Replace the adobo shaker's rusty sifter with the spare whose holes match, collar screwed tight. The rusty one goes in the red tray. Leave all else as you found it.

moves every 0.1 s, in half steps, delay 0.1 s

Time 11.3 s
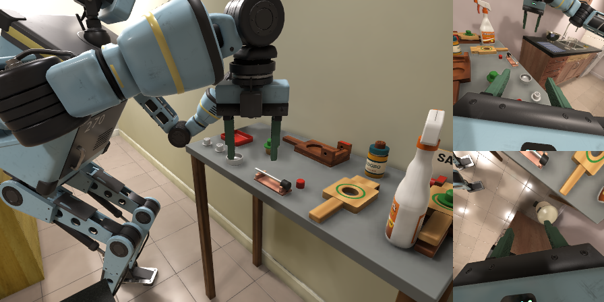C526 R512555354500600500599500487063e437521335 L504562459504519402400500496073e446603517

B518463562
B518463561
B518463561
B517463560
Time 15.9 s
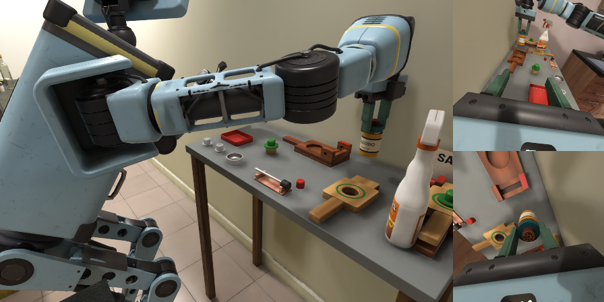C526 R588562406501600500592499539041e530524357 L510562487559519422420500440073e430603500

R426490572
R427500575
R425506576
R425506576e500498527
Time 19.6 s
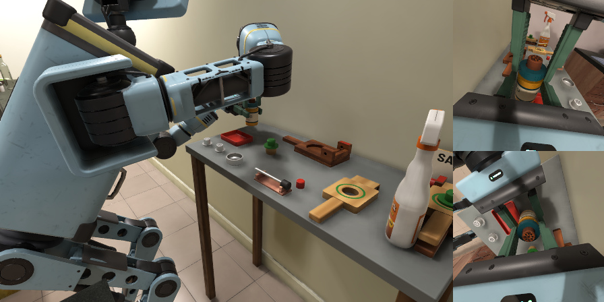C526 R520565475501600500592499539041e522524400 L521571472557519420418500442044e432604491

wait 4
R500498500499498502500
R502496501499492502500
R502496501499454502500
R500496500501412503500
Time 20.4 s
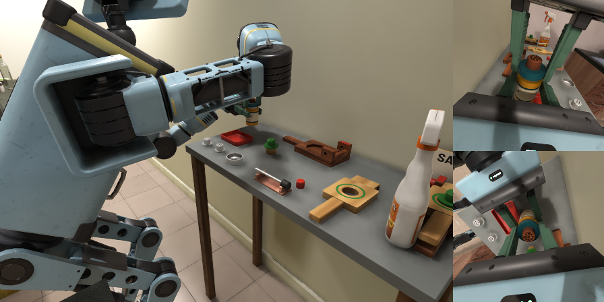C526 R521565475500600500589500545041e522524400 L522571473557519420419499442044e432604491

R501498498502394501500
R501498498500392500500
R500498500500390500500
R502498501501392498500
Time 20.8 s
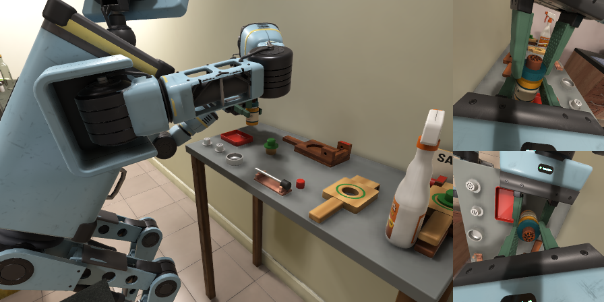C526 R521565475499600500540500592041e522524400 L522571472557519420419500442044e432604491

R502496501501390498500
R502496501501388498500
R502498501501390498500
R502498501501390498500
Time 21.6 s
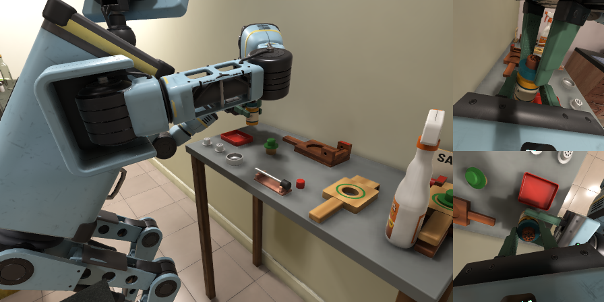C526 R520565475499600499405499532041e522525400 L522571473557519420419501442044e432604491

R501496503503392499500
R501498503503390499500
R501498503504390500500
R501496503504390500500
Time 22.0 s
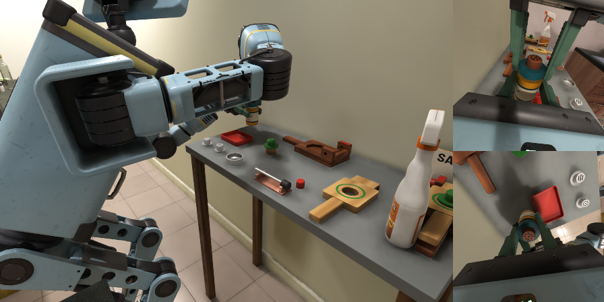C526 R521564475499600498418498443041e522526401 L521571473557519420419501442044e432604491

R501496503504390500500
R499496502504390500500
R499496502504390500500
R499496502504390500500
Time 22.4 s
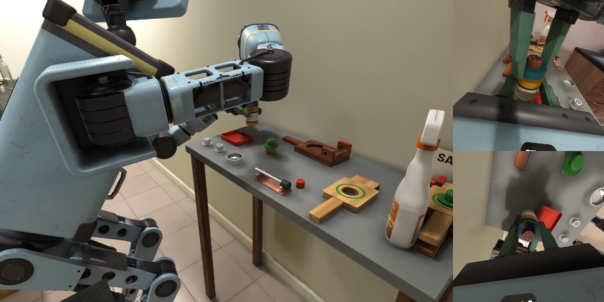C526 R521564475500600499486499401041e522526401 L521571473557520420419500442044e432604492

R499496502502390501500
R499498502502390501500e500478496
R499498502502388501500
R500496500502390501500
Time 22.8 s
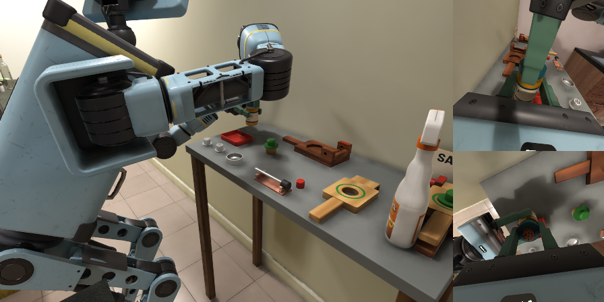C526 R521564475500600499555499417041e522524400 L521571473557519420419500442044e432604492

R500496500501392503500
R500498500499400502500
R500498500500436500500
R500498500500478500500
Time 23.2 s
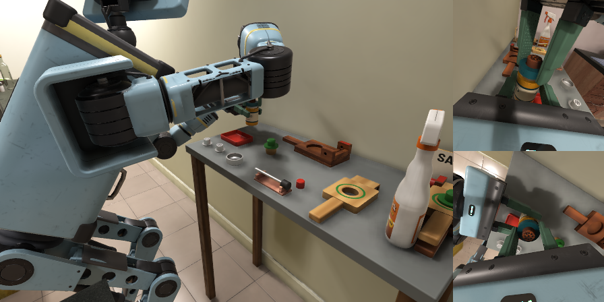C526 R521564475500600500598500482041e522524400 L521571473557519420419499442044e432604491

hold
hold
R500498500499542502510
R500498500499586502508
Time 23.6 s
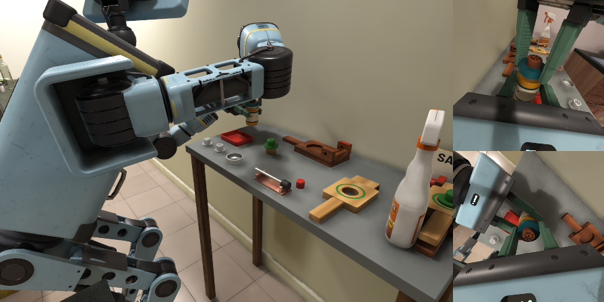C526 R521564475500600500599500488043e522524400 L521571472557519420419499442044e432604491

R498498499499602502500
R498500499497604501500e498488499
R500502500497604501500
R500502500500602500500
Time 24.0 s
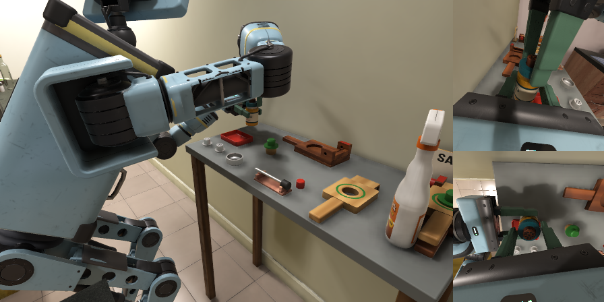C526 R521564475500600500570500429049e522523400 L521571472557519420418500442044e432604491

R500500500500604500500
R500500500500604500500
R500500500500602500500
R500500500500602500500
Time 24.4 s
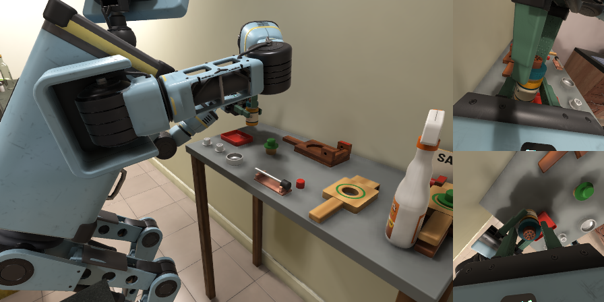C526 R521564476500600500491500400049e522522400 L521571472557519420418500442044e432604491

R500500500500604500500
R500500500497604501500
R501500498497604501500
R500500500500602500500
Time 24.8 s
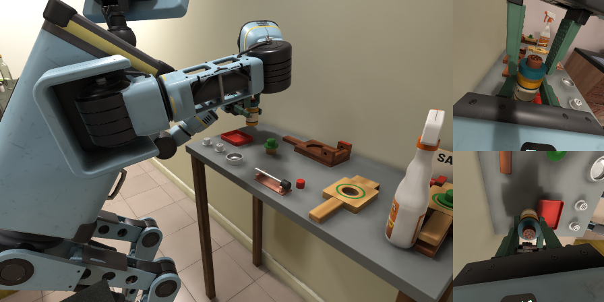C526 R521564475499600500430499429049e522522400 L521571472557519420418500442044e432604491

R500500500501602498500
R500500500500602500500
R500500500500604500500
R500500500500604500500e499486497
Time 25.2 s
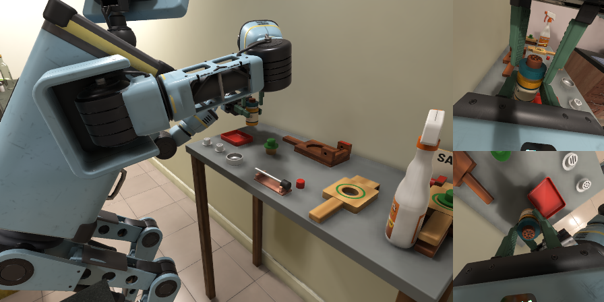C526 R521564475500600500400500508049e522521399 L521571472557519420418500442044e432604491

R498500499500602500500
R500500500497602501500
R500502500497604501500
R500500500500604500500
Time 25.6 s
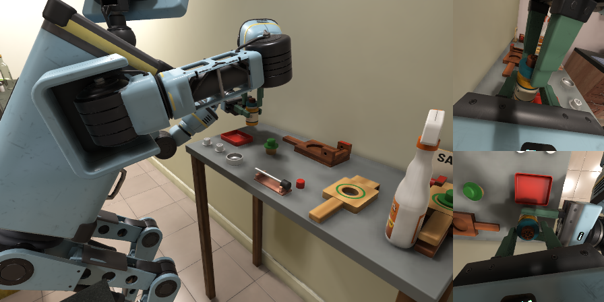C526 R521564475499600499435500576049e521518400 L521571472557519420418500442044e432604491

R500498500500604500500
R500498500500602500500
R500500500498604499500
R501502498498602499500
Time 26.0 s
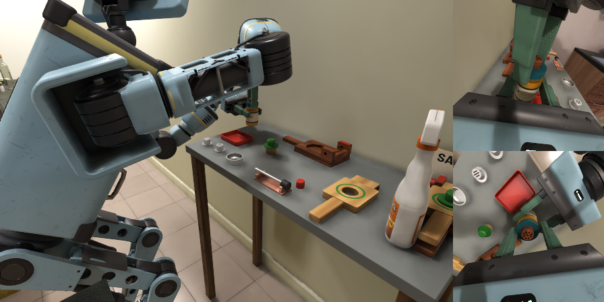C526 R521564475500600500507500600049e521517399 L521571472557519420418500442044e432604491

R500500500500602500500
R500500500500602500500
R500500500500604500500
R498500499500596500500
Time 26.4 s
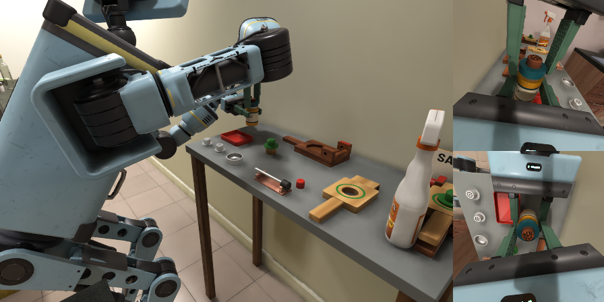C526 R521564475500600500568500573049e521515399 L521571472557519420418500442044e432604491

R498500499499560502500
R500500500
hold
hold
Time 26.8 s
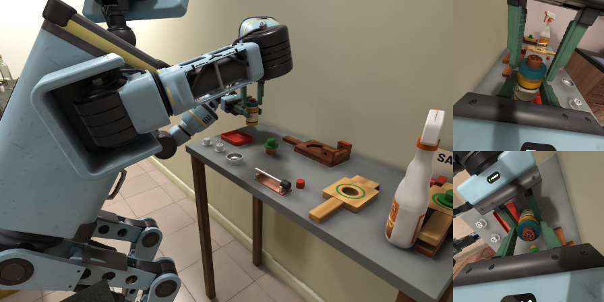C526 R521564475499600500594501535049e521514399 L521571472557519420418500442044e432604491

R500500500500454500483
R500500500501408498500e500500500
R500500500501390498500
R500498500500390500500
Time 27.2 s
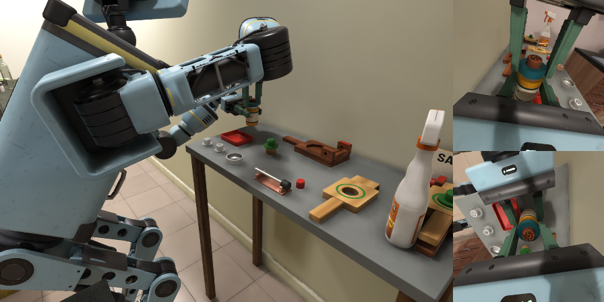C526 R521564475499600500577501564042e521515399 L522571473557519420419500442044e432604491

R502498501500390500500
R502500501502390501500
R502500501502388501500
R502500501503388499500
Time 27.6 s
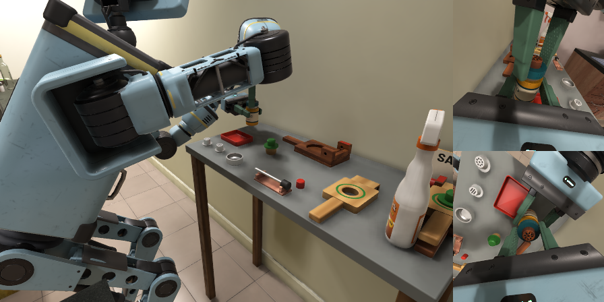C526 R521564475499600500494500600042e521518399 L522571473557519420419499442044e432604491

R502498501503390499500
R502498501500390500500
R502498501500390500500
R500500500500390500500
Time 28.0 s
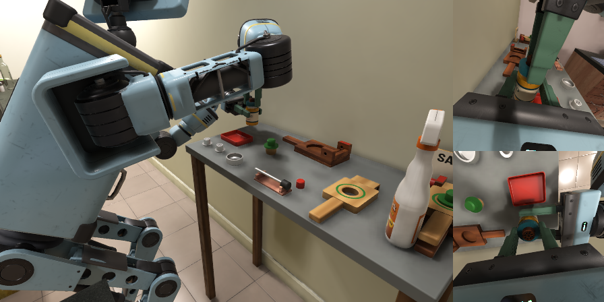C526 R521564475499600500422500563042e522520399 L522571473557519420419499442044e432604491

R500500500500388500500
R499500502500388500500
R499500502500388500500
R499500502500390500500
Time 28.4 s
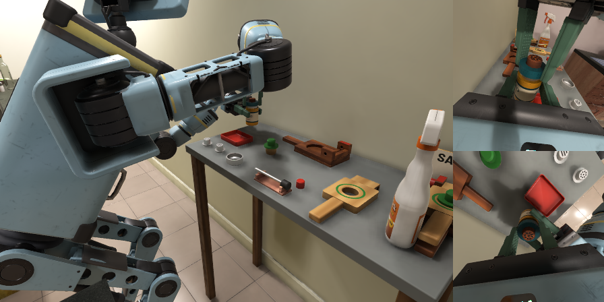C526 R521564475500600500401500484042e522521399 L521571473557518420419499442044e432605491

R499500502500388500500
R499500502500390500500e498498504
R499500502500390500500
R499498502500390500500
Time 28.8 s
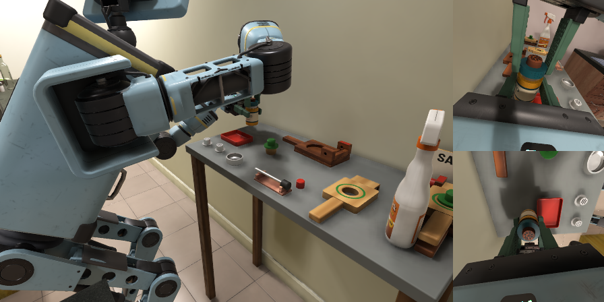C526 R521564475499600500437499422042e522522400 L521571473557518420419500442044e432605491

R499498502500388500500
R499500502501390498500
R500500500503390499500
R500498500500390500500
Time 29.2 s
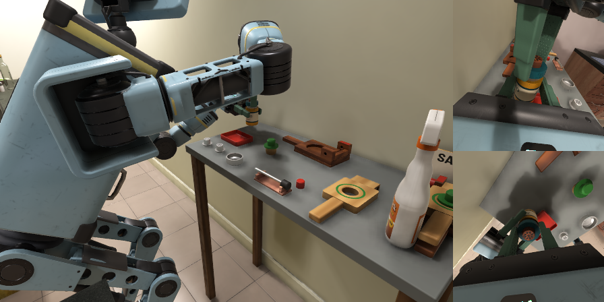C526 R521564475499600500525500403042e522523400 L521571473557518420419500442044e432605491

R500498500500390500500
R499496502501388498500
R500496500501390498500
R500494500503396499500
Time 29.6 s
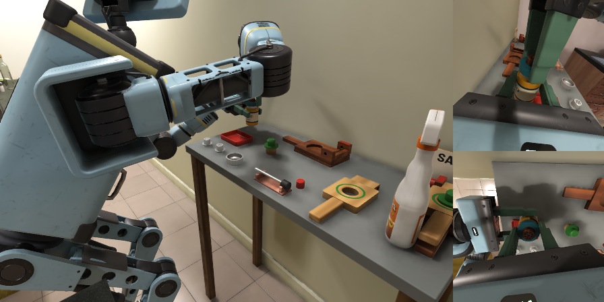C526 R521563475499600500583500445042e522524400 L522571472557519420419500442044e432605491

R500496500502436501500
R500496500500478500500
hold
hold
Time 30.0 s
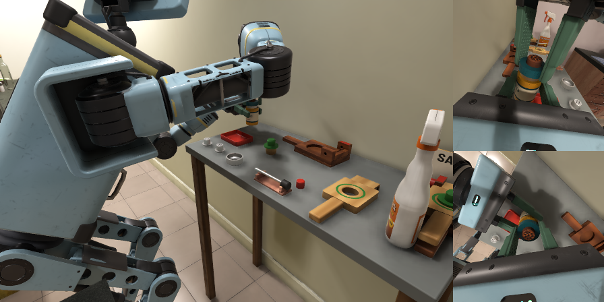C526 R521563475499600499600501491042e522524400 L522571472557519420419500442044e432604491

R500500500
hold
hold
hold
R500500500
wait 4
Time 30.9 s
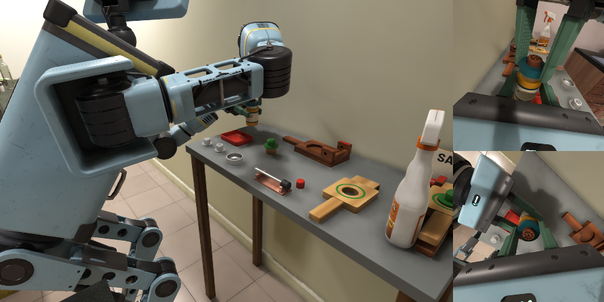C526 R521564475499600499600501491042e522524400 L521571472557519420418500442044e432604491

R500496500501542498510
R500494500500584500507
R500494500500598500500
R500500500500598500500
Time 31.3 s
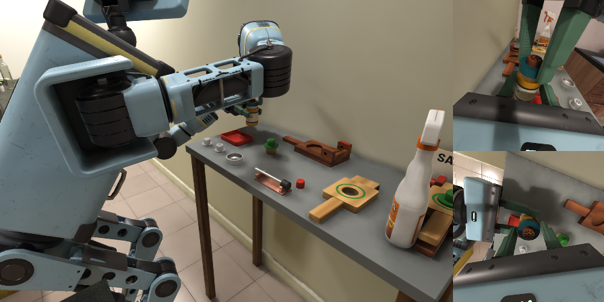C526 R521563475499600500588501453049e522524400 L521571472557519420418500442044e432605491

R500502500500602500500
R500502500500600500500
R500500500498602499500
R500500500499602502500
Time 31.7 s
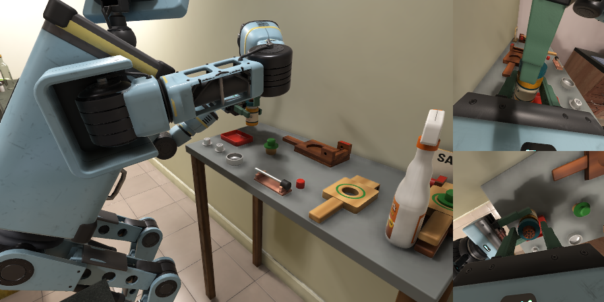C526 R521563475500600500532500405049e522523400 L521571472557519420418500442044e432605491

R500500500500600500500
R500502500500600500500
R500500500500600500500
R500500500500600500500
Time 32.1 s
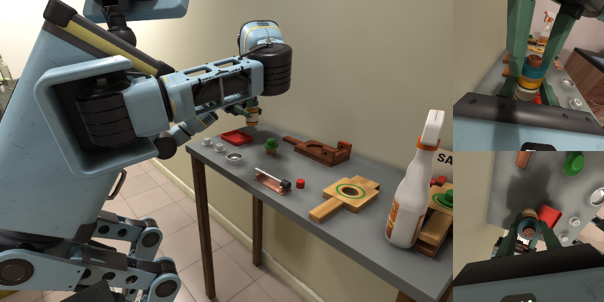C526 R521563475500600500449500414049e522523400 L521571472557519420418500442044e432605491

R500500500498600499500
R500502500497602501500
R500502500500600500500e500490496
R500500500500600500500
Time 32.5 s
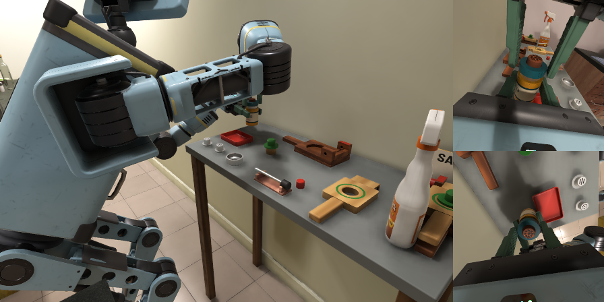C526 R521563475500600500404500472049e522522400 L521571472557519420418500442044e432604491

R500498500500602500500
R500502500500600500500
R500502500500600500500
R500500500500600500500
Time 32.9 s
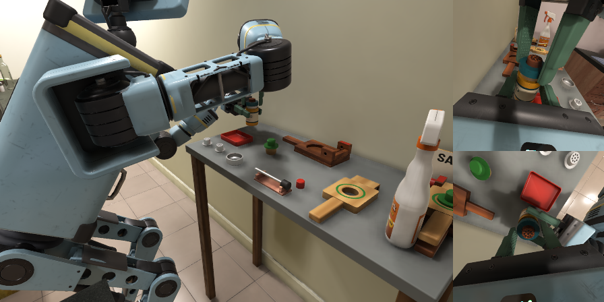C526 R521563475500600500412500547049e522521400 L521571472557519420418500442044e432604491

R500500500500598500500
R500500500500592500500
R500500500499560502500
hold
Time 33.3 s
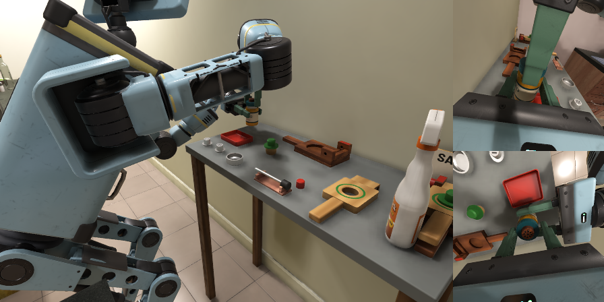C526 R521563475499600500456499590049e522520399 L521571472557519420418500442044e432604491

hold
hold
R500500500501454498483
R500500500501408498500
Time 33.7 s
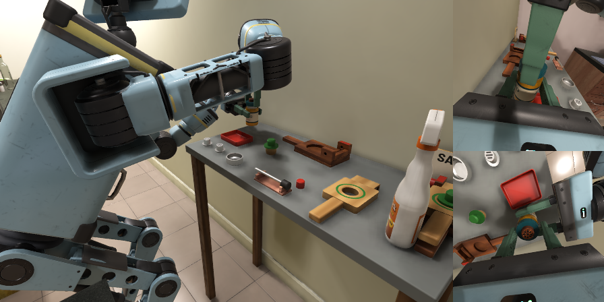C526 R521563475500600500445500583042e522520399 L521571473557519420419500442044e432604491

R500500500500392500500
R500500500500388500500
R500500500500390500500
R500500500502390501500
